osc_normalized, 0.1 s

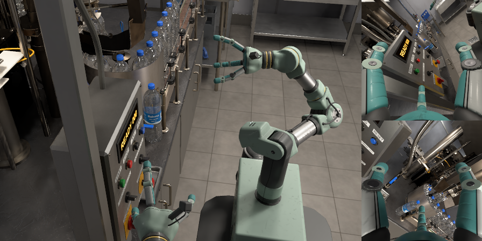R 207 -457 1459, 99 11 -7, 13 -93 35, 142, tips 0 -82 147, 71 41 147, -71 41 147. L 293 111 1414, 18 -97 -15, -96 -14 -24, 142, tips 0 82 147, 71 -41 147, -71 -41 147. Camera 146 702 2119, 12 -77 -62, -99 -16 1

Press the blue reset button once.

[-0.003, 0.000, -0.056, 0.000, 0.000, 0.000, -1.00, 0.000, 0.000, 0.000, 0.000, 0.000, 0.000, 0.000, 0.000, 0.000, 0.000, 0.000, -0.055, 0.000, 0.000, 0.000, -1.00, 0.000, 0.000, 0.000, 0.000, 0.000, 0.000, 0.000, 0.000, 0.000]
